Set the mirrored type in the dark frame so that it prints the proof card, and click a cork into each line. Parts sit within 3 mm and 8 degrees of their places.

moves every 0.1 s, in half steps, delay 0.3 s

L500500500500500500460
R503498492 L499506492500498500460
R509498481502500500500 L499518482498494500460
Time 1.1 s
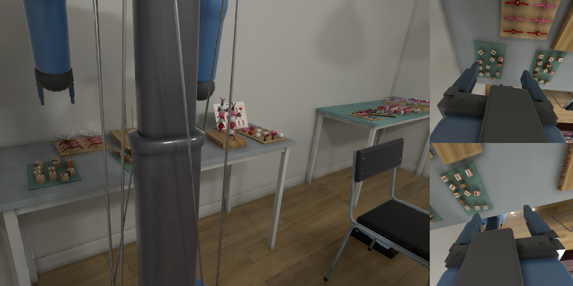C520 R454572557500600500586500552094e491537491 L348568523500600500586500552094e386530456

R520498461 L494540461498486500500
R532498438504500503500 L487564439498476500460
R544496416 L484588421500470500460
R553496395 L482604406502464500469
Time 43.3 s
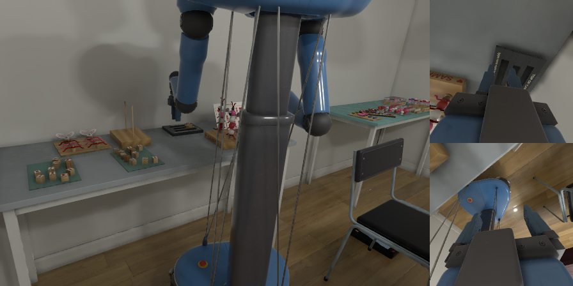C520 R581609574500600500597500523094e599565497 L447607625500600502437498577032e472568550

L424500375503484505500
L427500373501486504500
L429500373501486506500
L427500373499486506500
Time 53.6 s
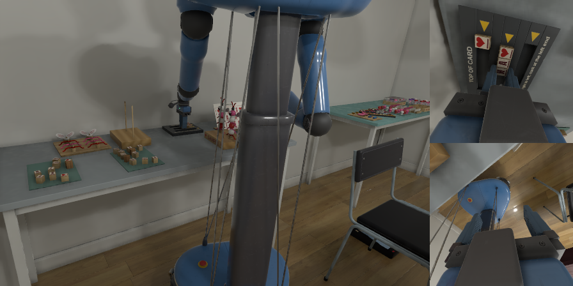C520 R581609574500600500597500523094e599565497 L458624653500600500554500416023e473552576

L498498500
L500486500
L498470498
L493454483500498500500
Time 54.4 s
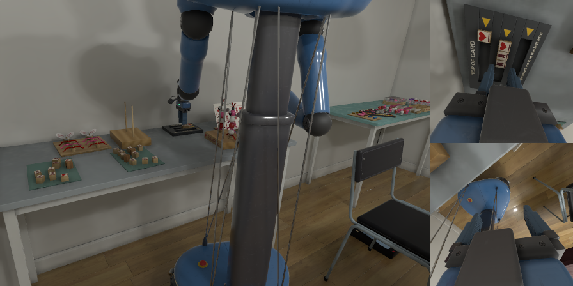C520 R581609574500600500597500523094e599565497 L456615650500600500556500417032e473556571

L440470377502478500500
L432476378508478503500
L426480381511478506500
L422484380511476508500
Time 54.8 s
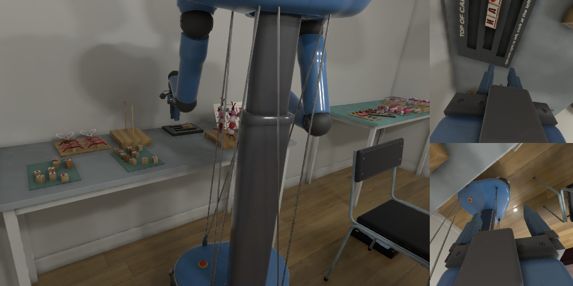C520 R581609574500600500597500523094e599565497 L445605626499600502566502425032e471567552

L422488380509476507500
L424490379507476507500
L424490377503478507500
L422492376499478506500
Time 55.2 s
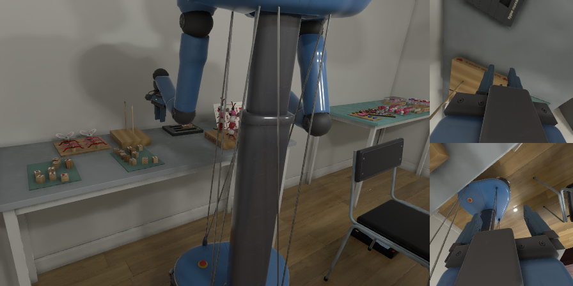C520 R581609574500600500597500523094e599565497 L429601600494599511578512438032e473574532

L418496378497478506500
L413498381497478506500
L411498385495476503500
L406500388494476501500
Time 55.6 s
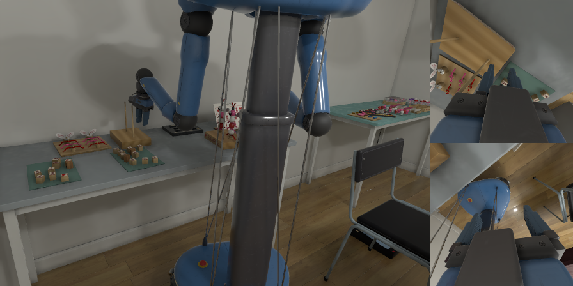C520 R581609574500600500597500523094e599565497 L412599573488599511587516452032e476576522

L400504391494476499500
L397508397495476495500
L394510400493474491500
L394512404494472487500
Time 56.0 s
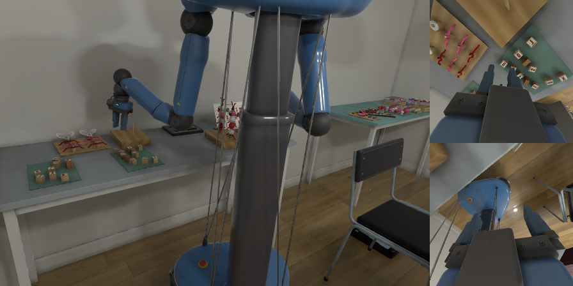C520 R581609574500600500597500523094e599565497 L391600548486599506593515468032e468575520

L397516409497474483500
L404518418498476486500
L410522427497476491500
L419530439499480496500
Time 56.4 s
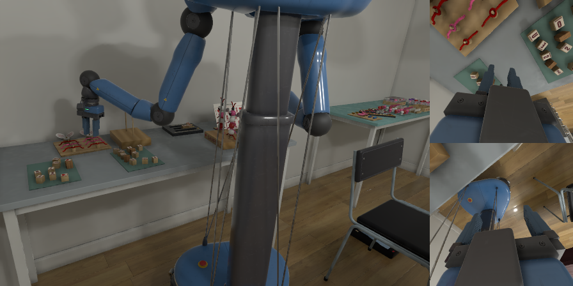C520 R581609574500600500597500523094e599565497 L368603527496600501599504487032e447568519

L429536450498484500500
L445542463498488502500
L464546472500490502500
L480538485
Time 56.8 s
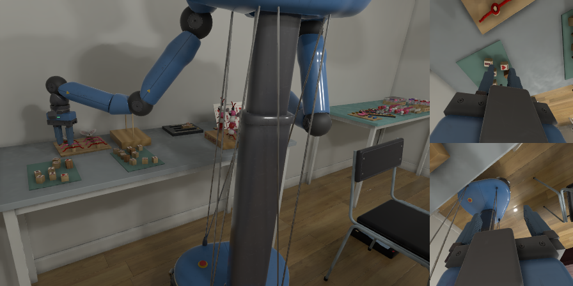C520 R581609574500600500597500523094e599565497 L351609513501600500600499502032e430558514

L491524493
L498512498
hold
hold
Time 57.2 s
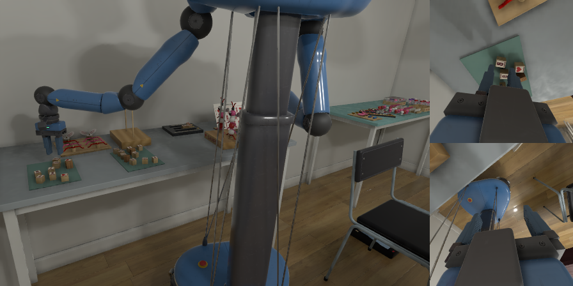C520 R581609574500600500597500523094e599565497 L345617509501600500600499506032e425554512

hold
hold
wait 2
L500514500
L500530502
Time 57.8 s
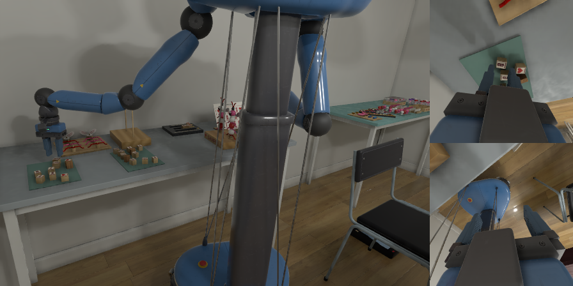C520 R581609574500600500597500523094e599565497 L345618509500600500600500506032e425554512

L498532502
L498526500
L500514500
hold
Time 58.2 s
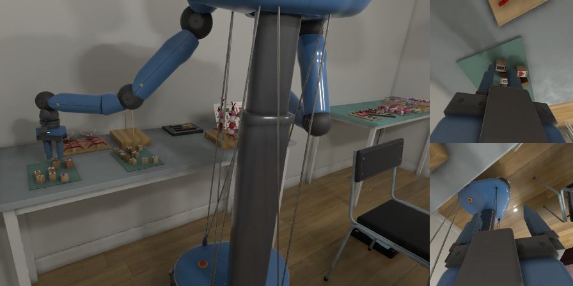C520 R581609574500600500597500523094e599565497 L345623510500600500600500506032e424554513

hold
hold
L500500498500500500486
hold
L500500500
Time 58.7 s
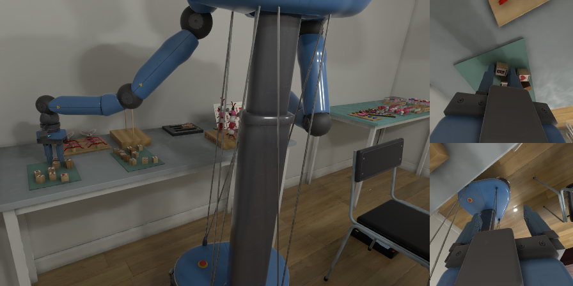C520 R581609574500600500597500523094e599565497 L345625509500600500600500506032e424554513

hold
hold
hold
L500492500
L500478500500500500494
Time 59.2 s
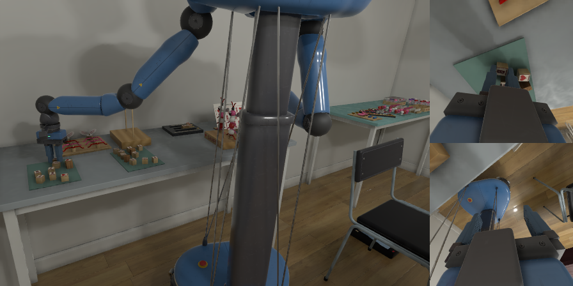C520 R581609574500600500597500523094e599565497 L345625509500600500600500506023e424554512

L507458505500502500500
L520440515500506500500
L543436533500514500500
L572438556500522498500
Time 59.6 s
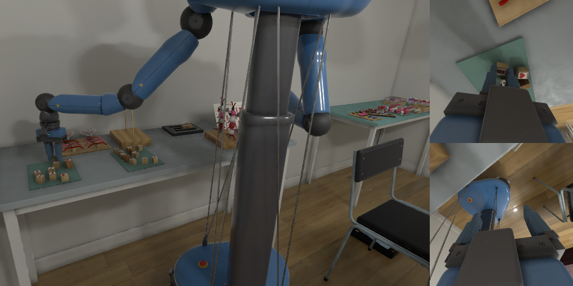C520 R581609574500600500597500523094e599565497 L346620510500600500600500505023e425555513

L596446574500526502500
L606458583501530506500
L610470588502532512500
L607474592503532517500
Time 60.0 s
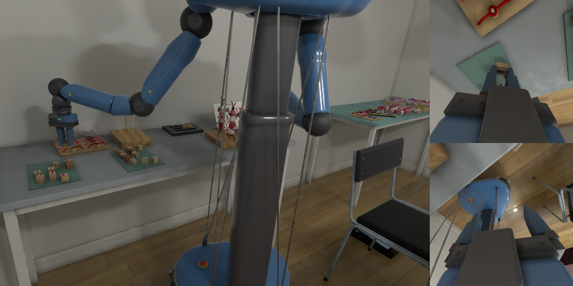C520 R581609574500600500597500523094e599565497 L360606521498600500600502491023e439564517

L602478587503530517500
L589482577504526513500
L570486560505520507500
L547492538504512503500
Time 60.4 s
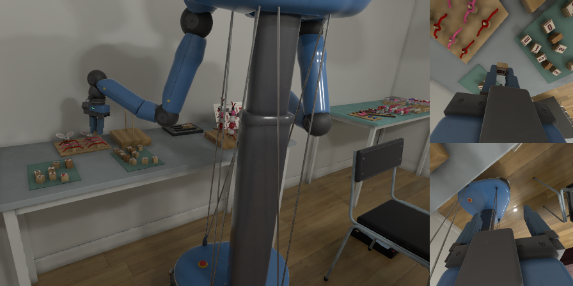C520 R581609574500600500597500523094e599565498 L383600541486599503594514468023e462573521

L523496520502506502500
L509500509
L502500502
hold
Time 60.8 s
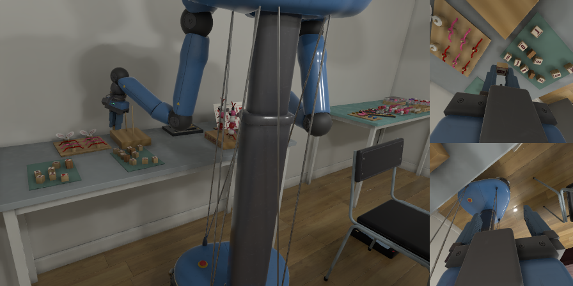C520 R581609574500600500597500523094e599565497 L394597550482598506589519459023e471575520

hold
B501496498
B505486492
B511471483
B516458476
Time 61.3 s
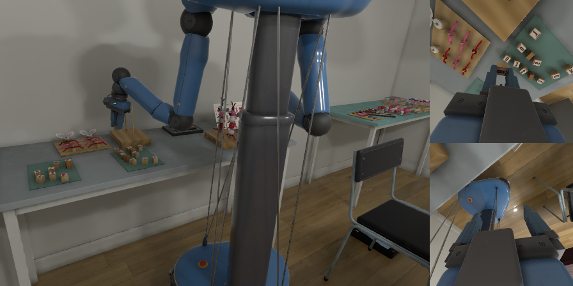C520 R581609574500600500597500523094e600565498 L395598551482598507589519458023e472575520

B518450472
B518449471
B516454473
B512465479
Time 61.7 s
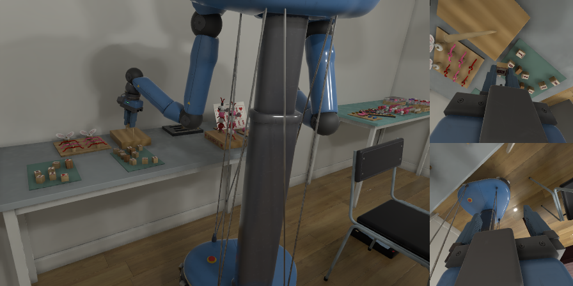C520 R600609581500600500599500516094e614565503 L413598570483598508586519452023e488575535

B507479487
B502493495
hold
hold
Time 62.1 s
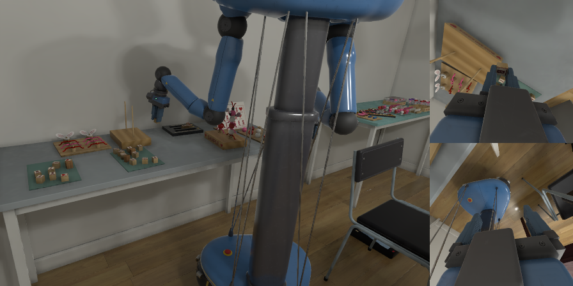C520 R622609587499600500600501510094e628565508 L434597589483598509582519447023e505575548

hold
hold
hold
hold
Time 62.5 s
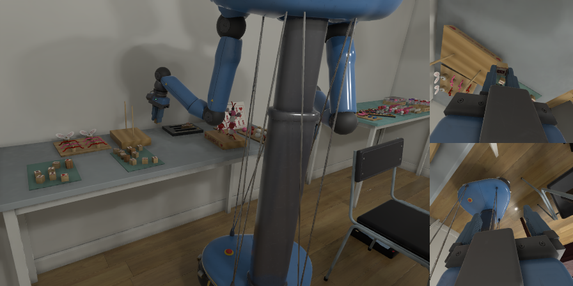C520 R619609586500600500600500510094e628565508 L432598588484598509583519447023e504575547

hold
hold
hold
L506500515500502500500
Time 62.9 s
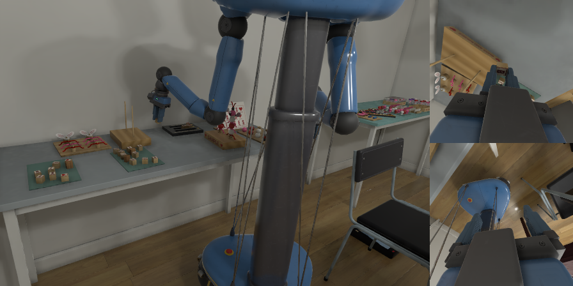C520 R621609586500600500600500510094e628565508 L433597588483598509582519447023e505575547

L513500536500506498500
L522502568501510496500
L531506598499514496500
L540510622497520493500
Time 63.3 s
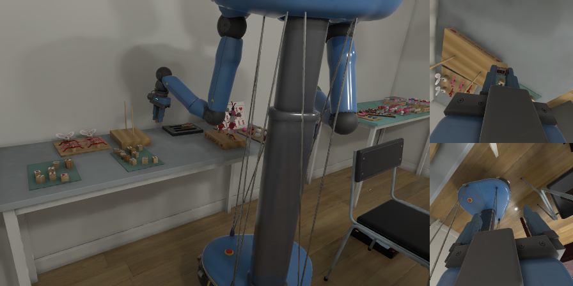C520 R620609586500600500600500510094e628565508 L434598592484598509581518445023e504575549

L545510637496524489500
L548510643494524489500
L549510641490522488500
L546516633489520490500
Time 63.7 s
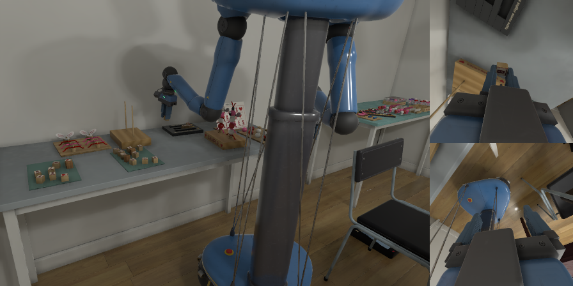C520 R620609586500600500600500510094e628565508 L442600618491599508574512433023e498572560

L542522622491520493500
L536528607495518495500
L530534594498516498500
L521542572502512498500
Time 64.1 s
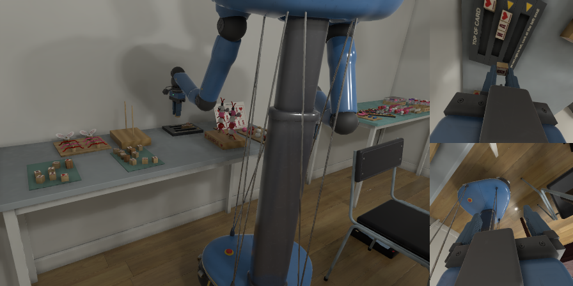C520 R620609586500600500600500510094e628565508 L452604647499600500562501422023e493564580

L514544551502508500500
L506538527502504500500
L502526510
L500512502
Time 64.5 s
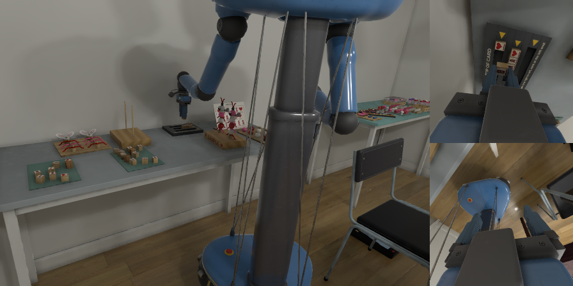C520 R620609586500600500600500510094e628565508 L457613664500600499555499416023e492556592

L498504500
hold
hold
hold
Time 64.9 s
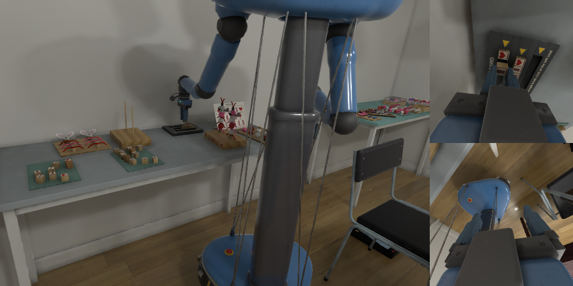C520 R620609586500600500600500510094e628565508 L458616666500600500554500416023e492555593

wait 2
L500506500
L500514500
L500520500
L502522500
